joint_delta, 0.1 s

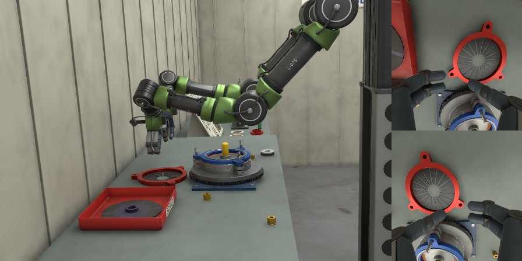R joints -5 36 70 44 -98 103, 673 -87 126, 1 6 -100, 0 -100 -6, 36, tips 0 -27 130, 12 26 130, -12 26 131. L joints -4 36 70 44 -98 103, 674 92 126, 1 -6 -100, 0 -100 6, 36, tips 0 27 130, 12 -26 131, -12 -26 130. Torso joints 673. Base. Camera 301 1611 519, 15 -97 -20, -99 -14 -6

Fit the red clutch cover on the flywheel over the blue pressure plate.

R499505433494547459501t500500500i500500500m500500500 L498506432491545459501t500500500i500500500m500499500 B500500500
